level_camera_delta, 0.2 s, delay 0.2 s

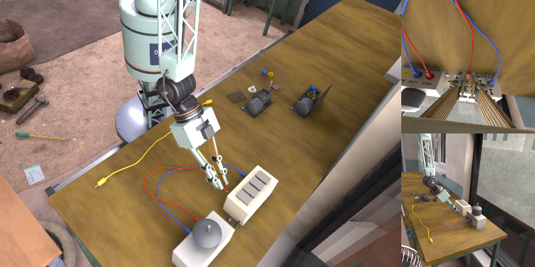R 148 820 488, 47 77 -43, 68 0 73, 11. Base. Camera 885, 8 77 64, 99 -11 0

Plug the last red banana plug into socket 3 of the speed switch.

R504499496500500501489 B500500500
